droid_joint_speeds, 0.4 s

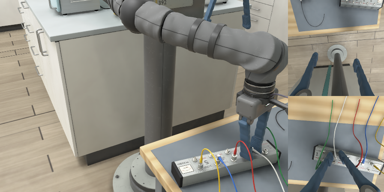R joints 86 12 -92 44 -121 96 -12, 723 -135 55, 8 3 -100, 25 -97 0, 20. L joints 113 19 -92 106 -102 109 -142, 416 2 262, 0 0 -100, -24 -97 0, 124. Camera 1103 -607 546, -77 37 -52, 43 90 -1

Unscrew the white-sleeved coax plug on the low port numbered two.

[-0.01, -0.12, 0.03, -0.15, -0.19, 0.16, 1.64, 0.84, 0.00, 0.00, 0.00, 0.00, 0.00, 0.00, 0.00, 0.00]
